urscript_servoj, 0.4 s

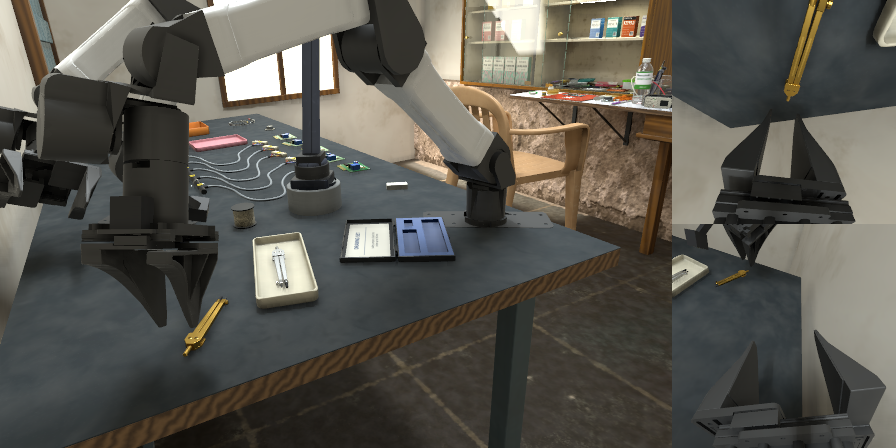R joints -46 -34 158 34 30 85, 286 -288 122, 75 48 -46, 66 -61 44, 75. L joints 44 48 54 61 107 44, 445 -36 46, 41 2 -91, -5 100 0, 31. Camera 815 213 298, -91 -20 -37, -18 98 -7
servoj([-0.7951, -0.5893, 2.7649, 0.5849, 0.5157, 1.4845]) # right
rq_move(0) # right
servoj([0.7604, 0.8366, 0.9428, 1.0615, 1.8740, 0.7653]) # left
rq_move(151) # left

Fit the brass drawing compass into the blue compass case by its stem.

servoj([0.7604, 0.8366, 0.9525, 1.0506, 1.8752, 0.7654]) # left
